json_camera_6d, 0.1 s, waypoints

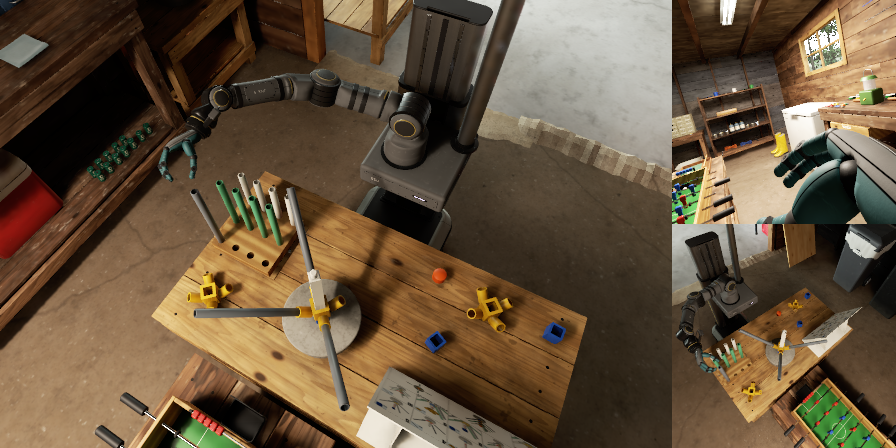R -374 -118 1030, 14 99 -6, -96 12 -25, 37, tips 9 15 104, 18 64 105, 3 64 106. Base. Camera 1918, -3 -50 -87
{"arm": {"position": [-0.374, -0.118, 1.030], "rotation": [0.242, -0.093, -0.966, -0.960, 0.121, -0.252], "gripper": 0.037, "thumb": [0.009, 0.015, 0.104], "index": [0.018, 0.064, 0.105], "middle": [0.003, 0.064, 0.106]}, "base": [0.000, 0.000, 0.000]}

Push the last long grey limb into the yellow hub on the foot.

{"arm": {"position": [-0.403, -0.132, 1.085], "rotation": [0.253, -0.077, -0.964, -0.959, 0.109, -0.261], "gripper": 0.038, "thumb": [0.009, 0.014, 0.104], "index": [0.019, 0.064, 0.106], "middle": [0.003, 0.064, 0.106]}, "base": [0.000, 0.001, 0.000]}
